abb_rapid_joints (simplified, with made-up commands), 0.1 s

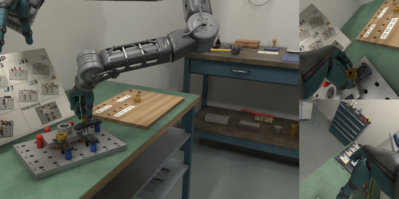R joints 47 7 -38 89 12 -93 37, 634 -48 371, 0 0 -100, 100 0 0, 96, tips 15 -12 123, 21 106 124, 4 106 125, -13 107 122. L joints 39 19 -76 84 79 -70 -79, 337 -30 83, 0 2 -100, 67 74 2, 35, tips 15 -22 124, 24 -72 125, 6 -71 125, -10 -40 65. Torso joints 552. Base. Camera 1220 391 471, -92 -21 -32, -22 97 1
T_ROB_R: MoveAbsJ [47.4,7.2,-37.5,89.1,12.0,-92.9,37.1], v10, fine, tool0;
T_ROB_R: g_MoveTo 96.0;
T_ROB_R: Set_thumb [14.9,-12.0,123.1];
T_ROB_R: Set_index [21.1,105.7,124.2];
T_ROB_R: Set_middle [4.0,106.3,125.3];
T_ROB_R: Set_ring [-12.5,106.7,121.6];
T_ROB_L: MoveAbsJ [38.6,19.4,-75.9,84.1,78.9,-70.3,-78.7], v10, fine, tool0;
T_ROB_L: g_MoveTo 34.5;
T_ROB_L: Set_thumb [15.2,-22.3,123.9];
T_ROB_L: Set_index [24.0,-72.2,124.8];
T_ROB_L: Set_middle [5.8,-71.5,125.3];
T_ROB_L: Set_ring [-10.1,-39.9,64.8];
Set_torso [551.9];
Set_base [0.0,0.0,0.0];

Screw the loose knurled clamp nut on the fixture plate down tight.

T_ROB_L: MoveAbsJ [31.9,26.1,-72.6,94.4,66.6,-56.7,-52.3], v500, fine, tool0;
T_ROB_L: g_MoveTo 27.1;
T_ROB_L: Set_thumb [14.7,-26.1,123.9];
T_ROB_L: Set_index [24.0,-69.7,125.8];
T_ROB_L: Set_middle [5.8,-66.5,125.3];
T_ROB_L: Set_ring [-10.1,-39.9,66.1];
Set_base [-0.1,0.0,0.0];
